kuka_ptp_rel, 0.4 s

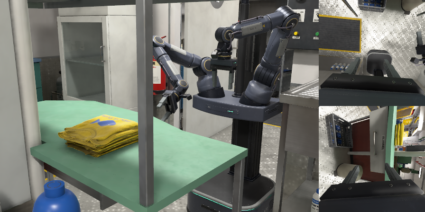R joints 21 57 34 119 12 -58 -145, 576 -94 825, 90 17 -41, 40 7 91, 77. L joints 8 24 30 91 -31 78 30, 458 169 980, 0 0 -100, -1 -100 0, 71. Torso joints 435. Base. Camera 1727 923 1267, -72 -64 -26, -67 75 0

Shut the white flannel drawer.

R: PTP_REL {A1 3.41, A2 -22.15, A3 1.43, A4 8.19, A5 20.44, A6 17.63, A7 -5.86}
R: GRIP(85.6)
L: PTP_REL {A1 0.03, A2 0.09, A3 -0.04, A4 0.10, A5 -0.06, A6 -0.18, A7 0.03}
SET_torso({t1 1.2})
